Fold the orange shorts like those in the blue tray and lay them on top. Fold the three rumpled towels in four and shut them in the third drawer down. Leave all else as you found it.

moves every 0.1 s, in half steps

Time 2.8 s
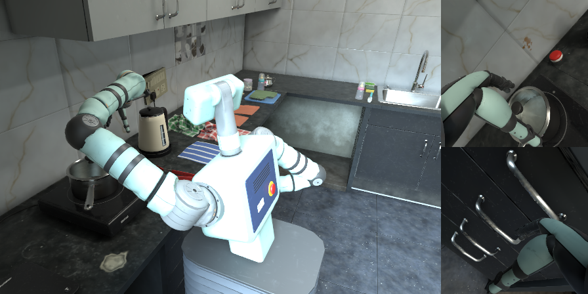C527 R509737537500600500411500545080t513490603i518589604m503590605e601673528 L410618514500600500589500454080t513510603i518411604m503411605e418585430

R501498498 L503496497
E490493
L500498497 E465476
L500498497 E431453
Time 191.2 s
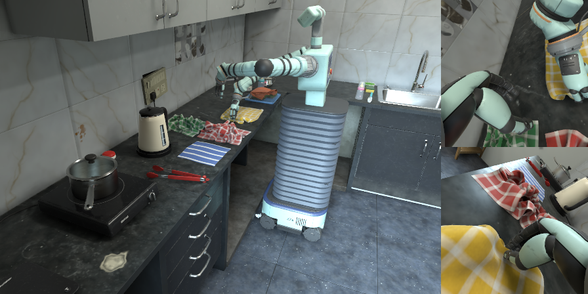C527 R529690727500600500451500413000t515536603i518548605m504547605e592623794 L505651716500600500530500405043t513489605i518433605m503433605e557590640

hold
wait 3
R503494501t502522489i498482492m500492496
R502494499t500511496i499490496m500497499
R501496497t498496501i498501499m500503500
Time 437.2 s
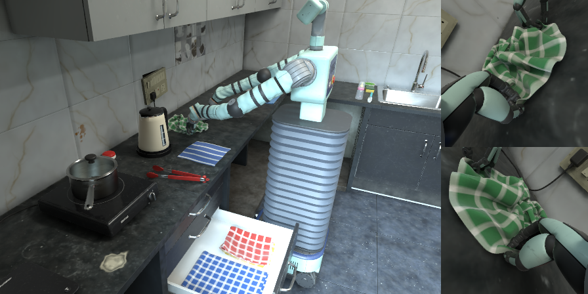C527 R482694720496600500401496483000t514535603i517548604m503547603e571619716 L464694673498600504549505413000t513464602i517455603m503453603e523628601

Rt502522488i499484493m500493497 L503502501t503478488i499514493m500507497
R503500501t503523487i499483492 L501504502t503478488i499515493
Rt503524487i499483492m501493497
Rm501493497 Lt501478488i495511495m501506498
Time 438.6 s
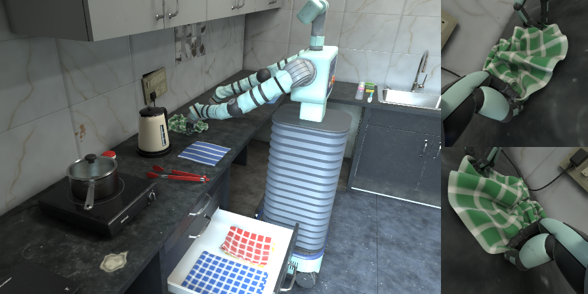C527 R481694720496600499401496484000t514536603i518547604m504546604e570618714 L464694673497600504549505413000t513461602i518456604m503454604e523628601

hold
hold
R503490501500502500500 L506496499499498498500
R507482501 L509488500
R513476500500504500500i498482492 L507478501498498501500i498517492
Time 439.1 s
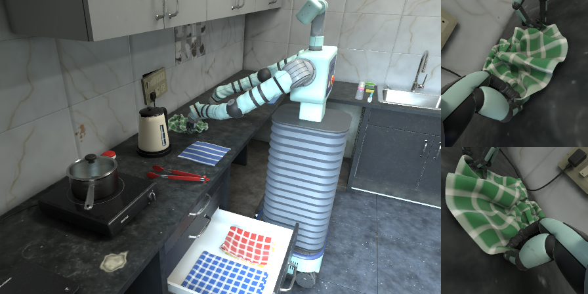C527 R482692721496600500401496485000t514536603i518547604m504546604e573619721 L464693673498600504550504413000t512459601i518456604m503459602e523628600

R518470501 L510470502498496501500
R520464500499502498500t503524487 L512464503t504480489
R520460500499504498500i499482491m500493497 L512460501499498498500
R521456502 L516456501499496498500i497517491m501503499
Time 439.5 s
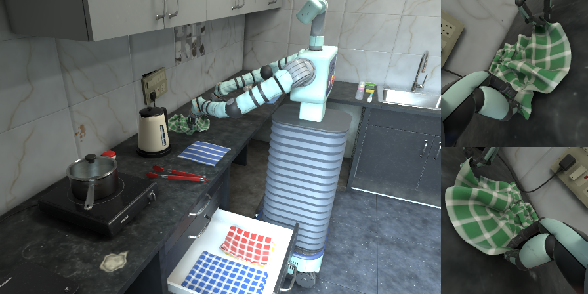C527 R485684721497600500401497488000t513536603i517547605m504545604e577617733 L466685674498600502552503415000t512458601i519456604m503460601e522626596

R527452505499504498500t503525487 L518452501499496498500t504480489
R535444508499506498500m500493496 L524444500499496498500
R544436509499504498500m500492496e529466557 L530436499497496499500
R548430509498504496500i499481491 L536432497497496499500i497518491
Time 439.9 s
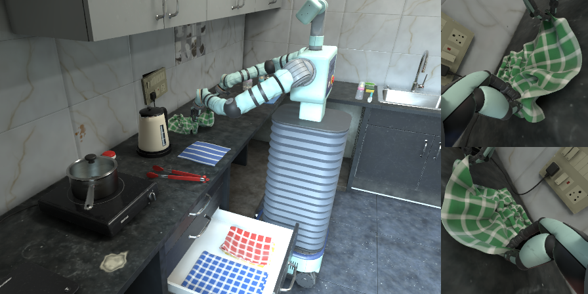C527 R493672723497600500400498491000t513536603i518547605m503545604e584612746 L472672674499600501555502417000t513458601i519456605m504459602e520624589

R553428509498504496500 L538428496499496498500
R553426506499504498500 L539426493499496498500
R551424505498504496500 L539424493499496498500m500504498
R550426503500504496500 L538426491498496496500i497519490
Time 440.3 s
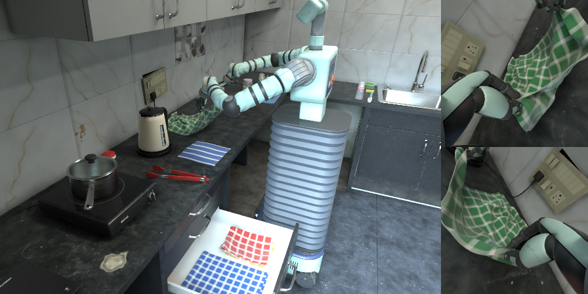C527 R504656724499600500400499495000t513536603i517547605m503545604e593603757 L480656672499600501558501419000t513458601i519455605m504459602e518619583

R547426501500504496500t504525486 L536428488498496496500
R543428498 L536430488498496496500
R541432494498502496500 L535432486498498496500
R543432493497502495500 L536432483498498496500
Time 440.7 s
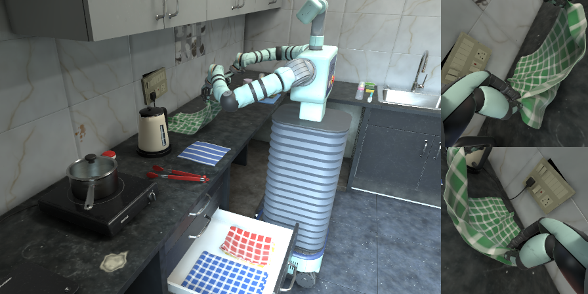C527 R514641723500600500400500497000t513536603i517547605m503545604e599594763 L488642669501600500560499420000t513458601i519456605m504460602e515613579

R543430493497502495500 L538432482497498495500
R544430491 L540432482497498495500
R543432489498502496500 L540430482
R541432490497502495500 L540432482498498496500
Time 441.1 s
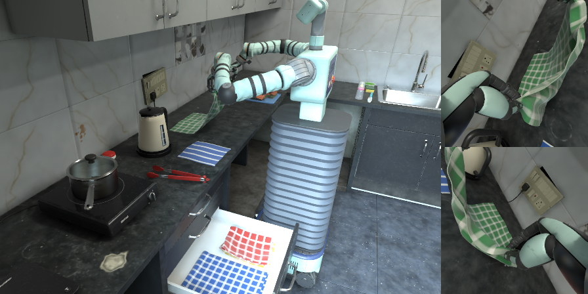C527 R524627721502600499400502499000t513536603i517547605m503545604e605584767 L496627665503600499561497421000t513458601i519456605m504460602e512603576

R541432490497502495500 L540434482497498495500
R539432489 L538434482497498495500
R536434488498502496500 L536434483
R534434487497502495500 L535436484498498496500
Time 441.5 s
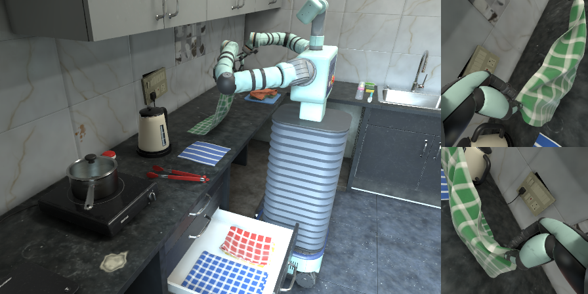C527 R532613719505600498400505501000t513536603i517547605m503545604e609574768 L504613661505600498563495422000t513458601i519455605m504460602e511592573

R531434486497502495500 L531436486497498495500
R529434487 L529434487
R527434487497500495500 L527434487497500495500
R526432486 L527434487497500495500
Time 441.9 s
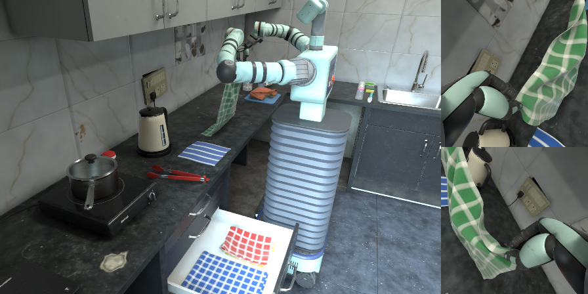C527 R538599716508600496400508501000t513536603i517547605m503545604e612565768 L510599658508600496563492423000t513458601i519456605m504460602e510579572

R525432486497500495500 L527432487497500495500e503450501
R525432486497500495500 L527432487497500495500e502456504
R525432486497500495500 L523432487497500495500
R524434489 L521434488
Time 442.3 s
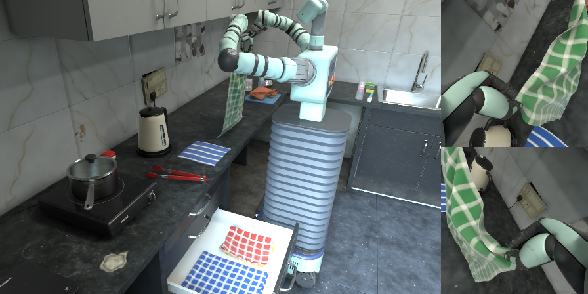C527 R543584713511599494401511501000t513536603i517547605m503545604e614556766 L515584655512599495563488423000t513458601i519456605m504460602e511568572

R522440490498500496500 L522440490498500496500
R519446489497500495500 L520446491497500495500
R517452490499498494500 L518452492497500495500
R513460494500500496500 L515460493498500496500
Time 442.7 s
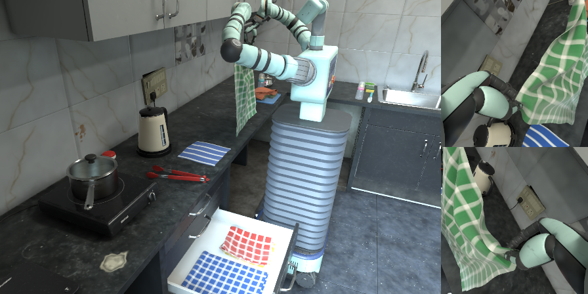C527 R547573711514599493401515501000t513536603i517547605m503545604e615549763 L519573653515599493563485423000t513458601i519456605m504460602e514559572

R511470495498500496500 L511470495498500496500
R507482497 L507482497
L504492498
hold
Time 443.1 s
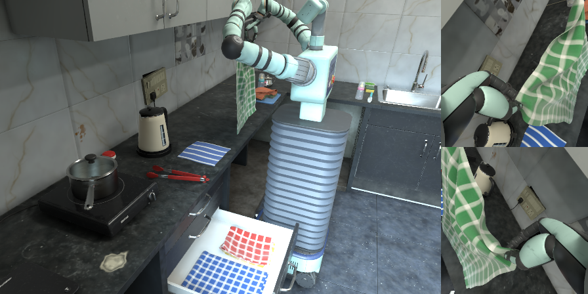C527 R548570711516598493401516501000t513536603i517547605m503545604e616547762 L520570653516598492562484423000t513458601i519456605m504460602e515555572

hold
hold
hold
R501498497 L503498497
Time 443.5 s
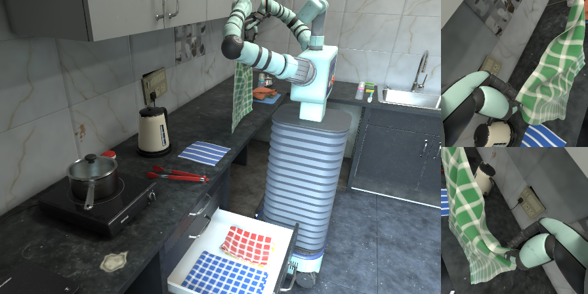C527 R548570711516598493401516501000t513536603i517547605m503545604e616547762 L520570653516598492562484423000t513458601i519456605m504460602e515556572

hold
L502498499
L502498499
hold
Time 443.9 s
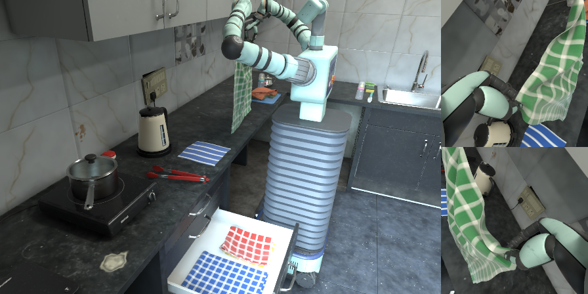C527 R548570711516598493401516501000t513536603i517547605m503545604e615547762 L520571653516598492562484423000t513458601i519456605m504460602e515556572

hold
hold
hold
hold
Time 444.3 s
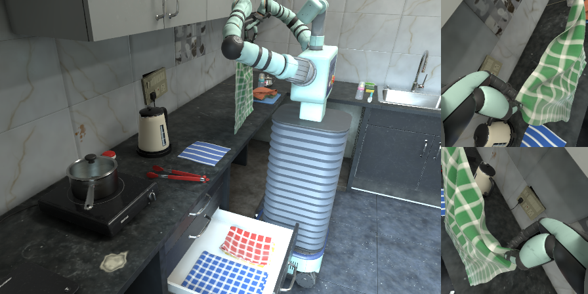C527 R548570711516598493401516501000t513536603i517547605m503545604e615547762 L520571653516598492562484423000t513458601i519456605m504460602e515556572

hold
hold
hold
hold
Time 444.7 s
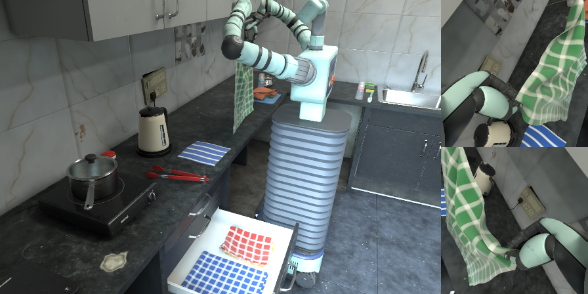C527 R548570711516598493401516501000t513536603i517547605m503545604e615547762 L520571653516598492562484423000t513458601i519456605m504460602e515556572

hold
hold
hold
hold
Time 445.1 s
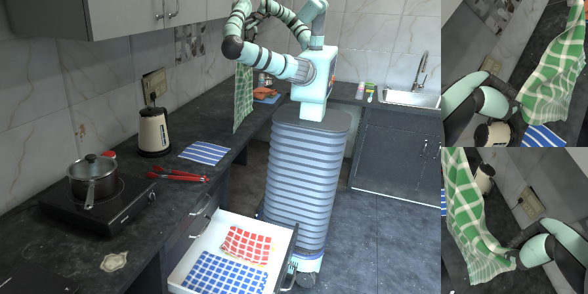C527 R548570711516598493401516501000t513536603i517547605m503545604e615547762 L520571653516598492562484423000t513458601i519456605m504460602e515556572

hold
hold
hold
hold
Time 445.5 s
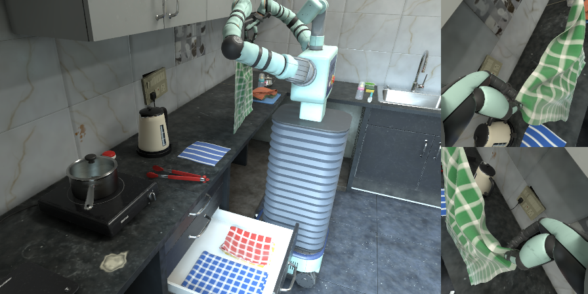C527 R548570711516598493401516501000t513536603i517547605m503545604e615547762 L520571653516598492562484423000t513458601i519456605m504460602e515556572

hold
R512504501 L509498496500502500500
R521510503501500502500 L517498494501502502500
R528512504 L523498492502502504500
